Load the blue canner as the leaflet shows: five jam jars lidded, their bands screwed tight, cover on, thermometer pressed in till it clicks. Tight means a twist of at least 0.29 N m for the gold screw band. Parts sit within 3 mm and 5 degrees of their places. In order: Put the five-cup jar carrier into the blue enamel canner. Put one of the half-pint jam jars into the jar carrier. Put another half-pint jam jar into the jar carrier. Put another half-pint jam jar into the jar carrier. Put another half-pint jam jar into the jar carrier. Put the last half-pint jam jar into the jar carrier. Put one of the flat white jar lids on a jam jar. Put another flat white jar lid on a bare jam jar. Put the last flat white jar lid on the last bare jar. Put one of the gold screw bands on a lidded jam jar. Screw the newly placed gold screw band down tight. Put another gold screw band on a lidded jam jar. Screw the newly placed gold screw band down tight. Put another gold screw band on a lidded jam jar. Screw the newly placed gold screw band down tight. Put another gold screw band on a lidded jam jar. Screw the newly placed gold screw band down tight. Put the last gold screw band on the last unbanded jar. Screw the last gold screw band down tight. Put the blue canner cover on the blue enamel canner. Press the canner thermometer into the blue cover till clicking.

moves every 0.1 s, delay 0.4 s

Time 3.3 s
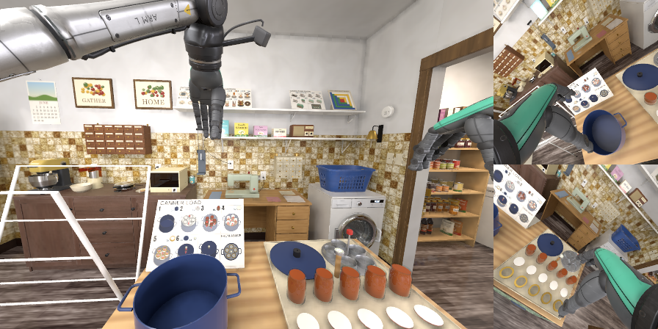C508 R599516330500600500485500599096t515488623i521606624m504606625r487607622l472604602e620518240 L483499350500600500514500401096t515512623i521394624m504394625r487393622l472396602e443500271 E491504

R499477500e500474499 L500477501e503477498
R499478500e500475500 L500478500e502477498
R500479501499500500500e501477500 L499479500e500478498
R500483501e502480500 L499483501e496479499
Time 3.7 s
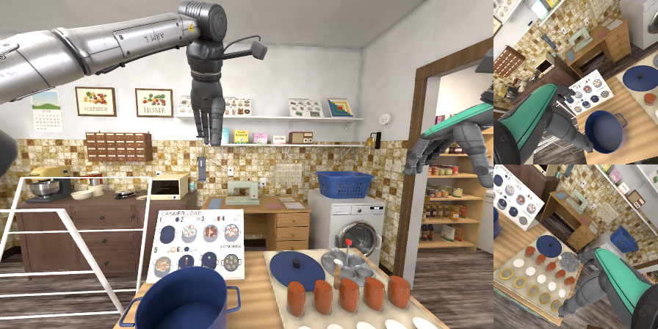C507 R599517333500600500485500599096t515488623i521606624m504606625r487607622l472604602e620518243 L482501353500600499514499401096t515512623i521394624m504394625r487393622l472396602e445501273 E491504

R500487501e502486500 L499488502e495483500
R500492501e502492500 L500492501e498489500
R500496500 Le501496500
R500498500 L500498500
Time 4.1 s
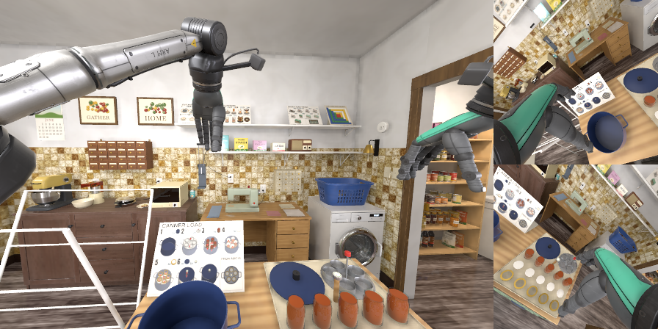C505 R598519336500600499485501599096t515488623i521606624m504606625r487607622l472604602e619518246 L482502356500600499514500401096t515512623i521394624m504394625r487393622l472396602e445502275 E491504

hold
hold
hold
hold
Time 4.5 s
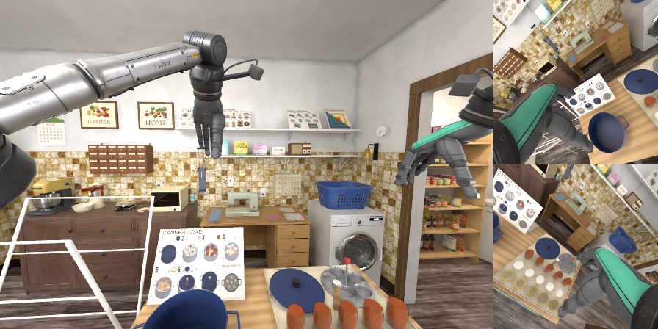C505 R598521337500600499485501599096t515488623i521606624m504606625r487607622l472604602e620520247 L482505358500600499514499401096t515512623i521394624m504394625r487393622l472396602e444503276 E491504

B500497504
B499491513
B497483526
B496475538
B496467548
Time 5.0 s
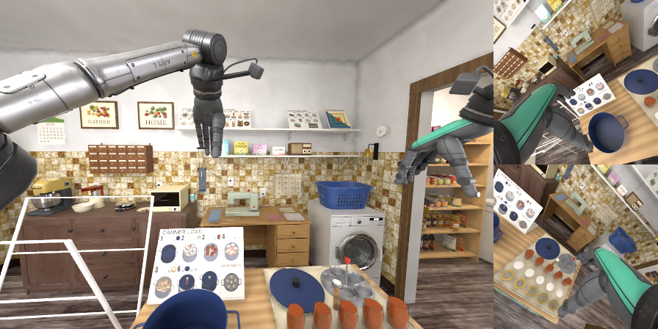C505 R598521337500600499485501599096t515488623i521606624m504606625r487607622l472604602e620519247 L482504358500600499514499401096t515512623i521394624m504394625r487393622l472396602e444503276 E491504

B496461556
B495457563
B495455568
B495453570
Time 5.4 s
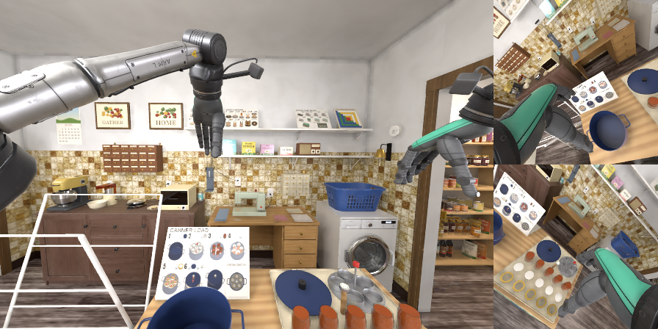C505 R598520337500600499485501599096t515488623i521606624m504606625r487607622l472604602e622519248 L482504358500600499514499401096t515512623i521394624m504394625r487393622l472396602e446503275 E491504

B496454568
B495457564
B496461558
B496466550
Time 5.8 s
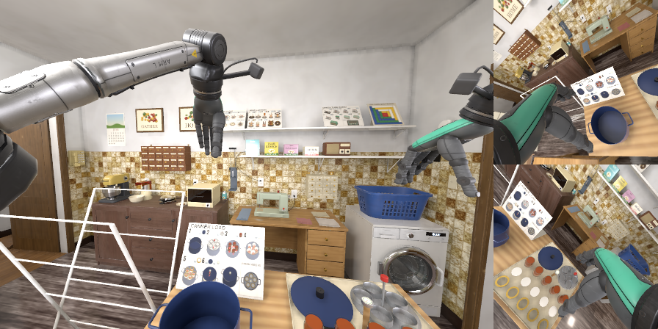C505 R598520337500600499485501599096t515488623i521606624m504606625r487607622l472604602e619519247 L482504358500600500514500401096t515512623i521394624m504394625r487393622l472396602e444503276 E491504

B497473539
B497482528
B498490515
hold
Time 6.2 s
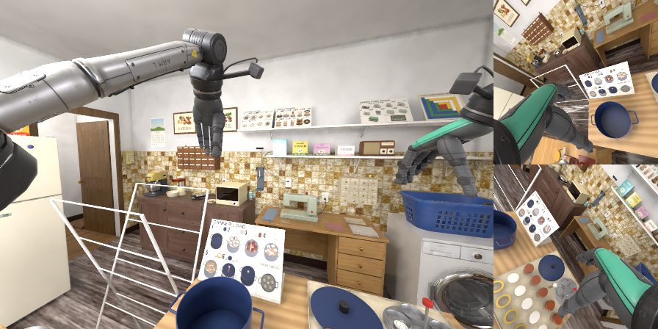C505 R598521337500600499485501599096t515488623i521606624m504606625r487607622l472604602e619519247 L482504358500600499514500401096t515512623i521394624m504394625r487393622l472396602e444503276 E491504

hold
hold
hold
hold
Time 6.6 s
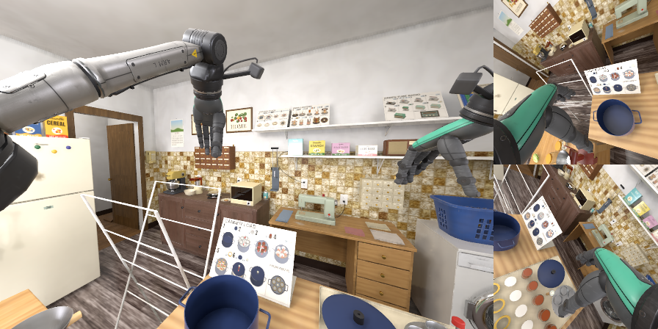C505 R598521337500600499485501599096t515488623i521606624m504606625r487607622l472604602e619519246 L482504358499600499514499401096t515512623i521394624m504394625r487393622l472396602e443503276 E491504

hold
hold
hold
hold
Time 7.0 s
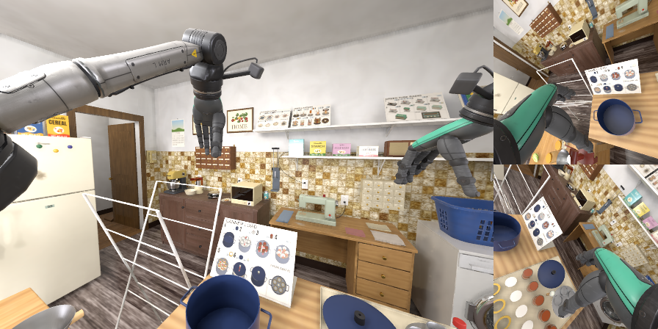C505 R598520337500600499485501599096t515488623i521606624m504606625r487607622l472604602e620519247 L482504358500600499514500401096t515512623i521394624m504394625r487393622l472396602e445503276 E491504

E494510
E479535
E459569
E441600
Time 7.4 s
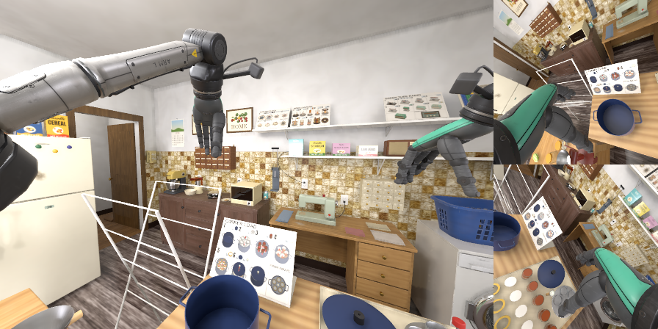C505 R598521337500600499485501599096t515488623i521606624m504606625r487607622l472604602e619519247 L482504358500600499514499401096t515512623i521394624m504394625r487393622l472396602e444503276 E491504

E430617
E431615
E444594
E465559
